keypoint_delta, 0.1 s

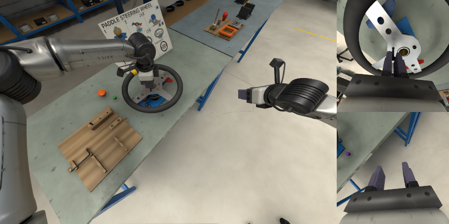R 329 381 284, -13 76 63, 98 0 21, 44. L -88 409 356, 0 100 0, -7 0 100, 9. Base. Head 0 63. Camera 565, 0 89 45, 100 0 0

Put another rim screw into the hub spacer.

R500500500 L500506500501499492499499509 B500500500
